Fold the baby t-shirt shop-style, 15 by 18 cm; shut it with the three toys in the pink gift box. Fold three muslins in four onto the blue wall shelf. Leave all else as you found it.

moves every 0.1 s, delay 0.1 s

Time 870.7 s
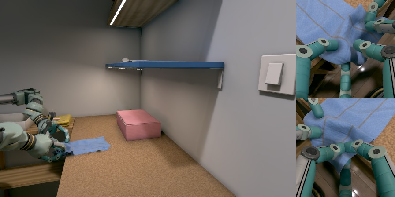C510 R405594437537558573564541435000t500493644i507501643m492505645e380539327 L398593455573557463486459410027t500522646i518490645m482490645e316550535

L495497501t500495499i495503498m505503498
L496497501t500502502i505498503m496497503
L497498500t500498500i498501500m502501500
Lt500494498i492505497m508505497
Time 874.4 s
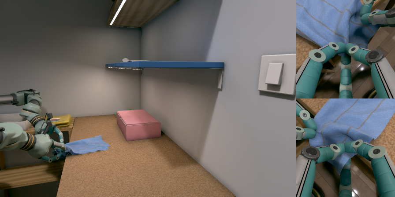C510 R405594437537558573564541435000t500493644i507501643m492505645e380539327 L394595454573557463486459410000t500506648i507496648m491496649e314551536

R497489495 L502488503
R496484494 L504483505
R498479495e496483497 L506478506
R500476497e496480499 L507474506
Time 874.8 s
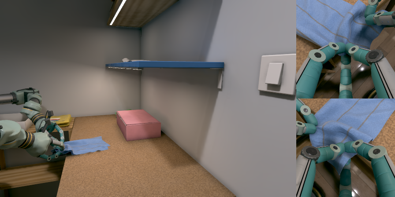C510 R405591436537558573564541435000t500493644i507501643m492505645e379536325 L395591456573557463486459410000t500506648i507496648m491496649e314549536

R503474500501501500500e496479501 L508473505500500499500
R505474501501501499500 L508473504499500499500
R507473501502501499500 L508474504499499498500
R508472501 L508473503
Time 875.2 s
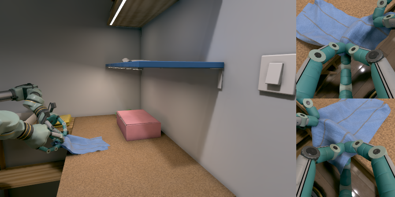C510 R406581435538557573563541434000t500493644i507501643m492505645e377527325 L399581458574556462486458410000t500506648i507497648m491496649e313541536

R507472501502501499500 L508473503500499498500
R507472502502501499500 L508472503499499498500e501482496
R507473502502501499500 L507473503499498498500e500486498
R507473502502502498500 L507473503499498497500e501488497
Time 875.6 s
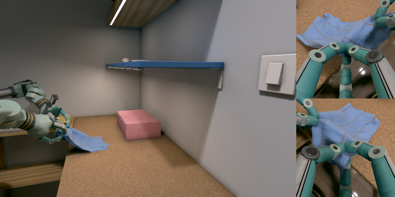C510 R409572436540555574563542435000t500493644i507501643m492505645e376523324 L402572459575554463486458410000t500506648i507497648m491496649e313536535

R507473502503502498500 L507473502499498497500m535519471e501489497
R507473502503503498500 L507473502499498497500
R507473502503503498500e496487504 L507472503499497497500
R507472502503503498500 L507473503499497497500
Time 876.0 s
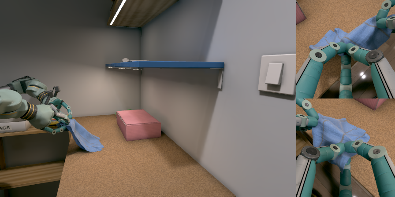C510 R413562436543552574562543434000t500493644i507501643m492505645e374518325 L405562460578551464487457411000t500506648i506498648m491496649e313531534

R506473503503502498500 L507472503498497496500
R506473503503502498500 L506472502498497496500
R506473502503503498500 L505472501498497496500
R505472501503503498500 L505473501499498497500
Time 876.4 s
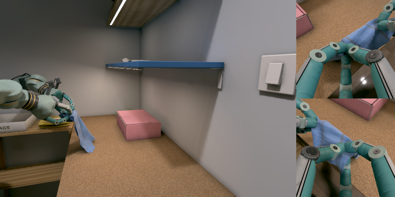C510 R416552438546548575561544434000t500493644i507501643m492505645e372513325 L408552461582547466488456411000t500506648i506498648m491496649e313528533

R504472501503502498500 L504472501499498497500
R503472501503502498500 L503472501499498497500
R503472501503502498500e495488503 L503472501499498497500
R503472501503502498500 L502472501499498497500
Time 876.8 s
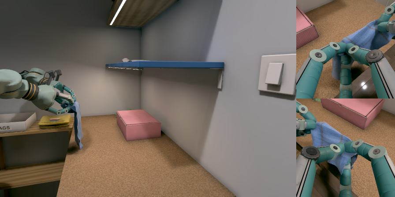C510 R418541438550544575560545434000t500493644i507501643m492505645e371510326 L410541462584543468489455411000t500506648i506498648m491496649e313524532

R503471501502502498500 L502472501499498497500
R502472501502502498500 L502471501499498497500
R501471501502502498500 L502472501499499497500e500487494
R501472500502501499500 L501471501499499497500
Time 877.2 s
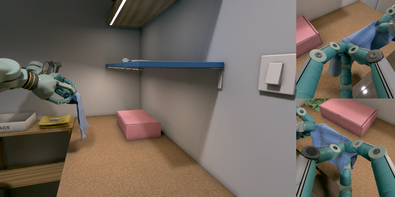C510 R419531439553540575559546434000t500493644i507501643m492505645e368505327 L412531462587540469490454412000t500506648i506498648m491496649e313520531

R501473500502501499500 L501474500499499497500
R500477500502501499500 L500477500500498498500
R500483500502501499500 L500483500
R499489500501501499500 L499488500500499499500
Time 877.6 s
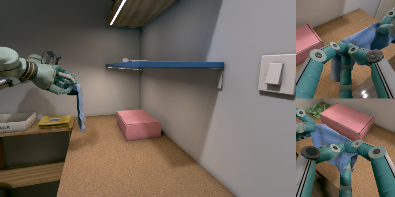C510 R420521439554537575559547434000t500493644i507501643m492505645e367501327 L413521463588536470490453412000t500506648i506498648m491496649e312515529

R499494500 L499494500
hold
hold
hold
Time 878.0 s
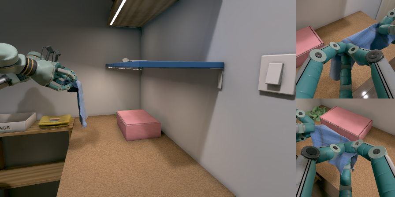C510 R420519439555536575559547434000t500493644i507501643m492505645e366501328 L413518463589536471490453412000t500506648i506498648m491496649e312513528

hold
hold
hold
hold
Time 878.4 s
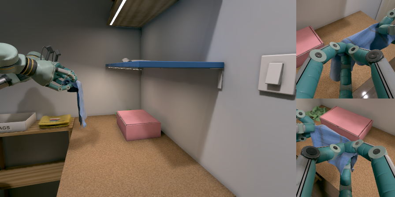C510 R420519439555536575559547434000t500493644i507501643m492505645e366500328 L413518463589536471490453412000t500506648i506498648m491496649e312513528

hold
hold
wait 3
L499498500
R499494500e500495502 L499494500e502497499
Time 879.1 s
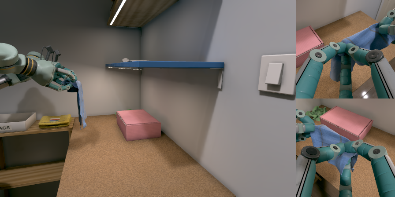C510 R420519439555536575559547434000t500493644i507501643m492505645e366501328 L413518463589536471490453412000t500506648i506498648m491496649e312513528

R499488500e500488502 L499488499e502490499
R498480500e501481501 L498480499e502483500
R498474499e501477501 L498474499e502477500
R498469499e501475502 L499469500e501474499
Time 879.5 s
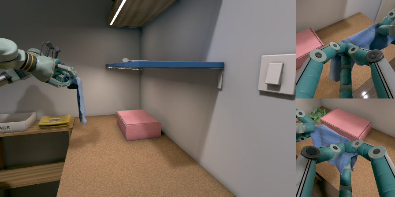C510 R420512439555536575559547434000t500493644i507501643m492505645e366494328 L413512463589536471490453412000t500506648i506498648m491496649e312507528

R499469499e500475502 L499470500e501475498
R499472500e501477502 L499473500e502477499
R499476500e502478502 L499475500e502478500
R498476500e502478502 L499475500e502478500
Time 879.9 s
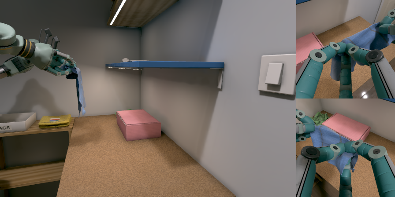C510 R420503439555536575559547434000t500493644i507501643m492505645e365486328 L413503463589536471490453412000t500506648i506498648m491496649e312500528

R498476500e502478502 L499476499e502478500
R498476499e502478501 L498476499e502478500
R499475499e502477502 L498475499e502477500
R499475499e502477502 L498474500e501477500
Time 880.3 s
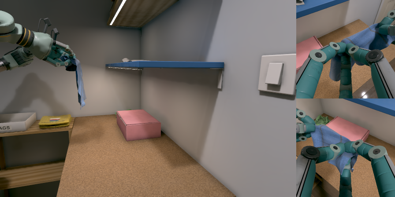C510 R420494439555536575559547434000t500493644i507501643m492505645e365477328 L413494463589536471490453412000t500506648i506498648m491496649e312490528

R499474500e501477502 L499474500e501477499
R498476500e502478502 L499476500e502479500
R499477500e502478502 L499477500e502479500
R499480500e503480501 L499480500e502480501
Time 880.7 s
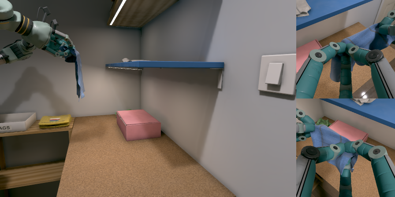C510 R420485439555536575559547434000t500493644i507501643m492505645e365468328 L413484463589536471490453412000t500506648i506498648m491496649e312481528

R499485500e503484501 L499485500e502485501
L498492499e502493501
hold
hold
